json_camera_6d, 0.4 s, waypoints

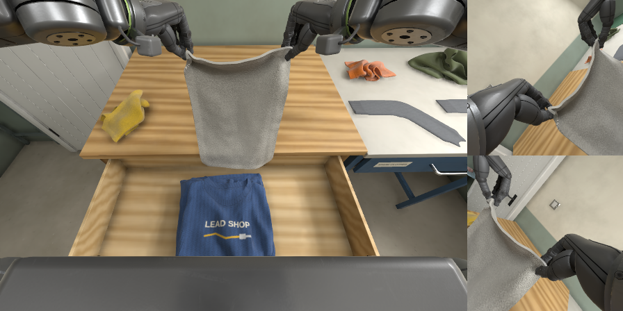R 106 -206 354, -17 19 97, -40 -91 11, 0, tips 14 31 105, 19 42 106, 2 39 106, -11 38 102, -24 39 92. L -95 -204 354, 17 19 97, -40 91 -11, 0, tips 12 -33 105, 18 -46 106, 4 -39 104, -11 -39 103, -23 -40 92. Base. Head 0 57. Camera 638, 0 -54 -84
{"right": {"position": [0.106, -0.206, 0.354], "rotation": [-0.901, 0.367, -0.231, -0.398, -0.911, 0.107], "gripper": 0.000, "thumb": [0.014, 0.031, 0.105], "index": [0.019, 0.042, 0.106], "middle": [0.002, 0.039, 0.106], "ring": [-0.011, 0.038, 0.102], "little": [-0.024, 0.039, 0.092]}, "left": {"position": [-0.095, -0.204, 0.354], "rotation": [0.901, 0.365, -0.234, -0.397, 0.912, -0.106], "gripper": 0.000, "thumb": [0.012, -0.033, 0.105], "index": [0.018, -0.046, 0.106], "middle": [0.004, -0.039, 0.104], "ring": [-0.011, -0.039, 0.103], "little": [-0.023, -0.040, 0.092]}, "base": [0.000, 0.000, 0.000], "head": [0.000, 1.001]}

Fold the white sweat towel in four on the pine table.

{"right": {"position": [0.106, -0.235, 0.420], "rotation": [-0.919, 0.330, -0.215, -0.335, -0.942, -0.014], "gripper": 0.000, "thumb": [0.014, 0.045, 0.100], "index": [0.017, 0.034, 0.102], "middle": [0.003, 0.035, 0.104], "ring": [-0.011, 0.040, 0.102], "little": [-0.023, 0.040, 0.092]}, "left": {"position": [-0.095, -0.233, 0.420], "rotation": [0.919, 0.330, -0.214, -0.335, 0.942, 0.013], "gripper": 0.000, "thumb": [0.014, -0.045, 0.100], "index": [0.017, -0.036, 0.103], "middle": [0.004, -0.039, 0.103], "ring": [-0.011, -0.039, 0.103], "little": [-0.023, -0.040, 0.092]}, "base": [0.000, 0.000, 0.000], "head": [0.000, 1.000]}
